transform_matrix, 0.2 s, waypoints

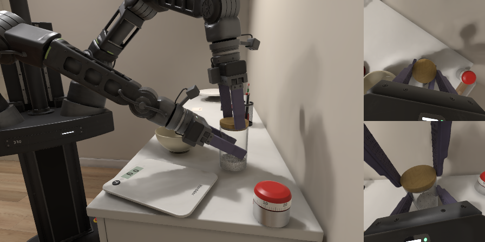R 598 404 57, 43 75 -50, 87 -50 0, 71. L 595 398 132, 6 13 -99, 90 -43 0, 70. Camera 975 -8 282, -81 53 -27, 56 83 -4
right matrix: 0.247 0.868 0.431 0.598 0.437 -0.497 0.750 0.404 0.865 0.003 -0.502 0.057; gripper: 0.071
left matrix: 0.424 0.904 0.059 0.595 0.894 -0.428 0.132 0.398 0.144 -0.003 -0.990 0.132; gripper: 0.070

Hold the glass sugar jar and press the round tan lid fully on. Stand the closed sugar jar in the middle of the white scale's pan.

right matrix: 0.246 0.868 0.432 0.598 0.437 -0.497 0.749 0.404 0.865 0.004 -0.502 0.056; gripper: 0.062
left matrix: 0.424 0.904 0.057 0.596 0.894 -0.428 0.130 0.397 0.142 -0.004 -0.990 0.133; gripper: 0.082
